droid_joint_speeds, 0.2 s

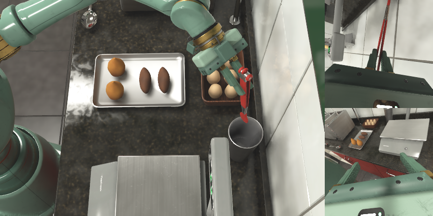R joints 64 43 -30 134 -111 84 -19, 387 -62 283, 18 85 -50, 97 -24 -6, 110. L joints -41 116 64 64 -88 57 150, 651 541 384, 85 -5 -52, 12 99 11, 13. Torso joints 311. Camera 868 121 1234, -33 27 -90, 70 71 -4

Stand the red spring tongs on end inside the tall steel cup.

[-0.01, 0.01, 0.01, 0.00, 0.01, 0.00, 0.00, 0.00, -0.18, -0.02, 0.08, -0.11, 0.20, -0.35, 0.36, 1.00, 0.000]
